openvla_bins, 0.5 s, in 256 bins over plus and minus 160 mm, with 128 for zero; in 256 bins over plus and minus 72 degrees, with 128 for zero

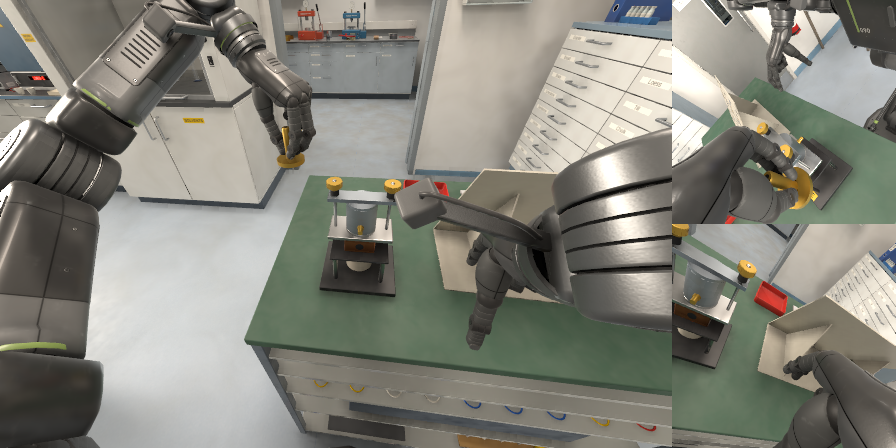R 173 85 305, 2 75 66, 42 -60 68, 96, tips 15 -12 123, 23 106 124, 6 106 125, -10 40 66, -21 39 60. L -81 -128 422, 3 75 66, -90 -27 35, 5, tips 15 -37 125, 24 -57 125, 6 -57 125, -10 -43 56, -22 -42 51. Base. Head 18 37. Camera 463, -2 -75 -66

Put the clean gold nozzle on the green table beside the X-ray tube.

128 128 128 128 128 128 255 128 128 128 128 128 128 128 128 128 128 128 128 128 128 128 126 147 138 128 124 124 0 128 128 128 128 128 128 128 128 128 128 128 128 128 128 128 128 128 128 128 128
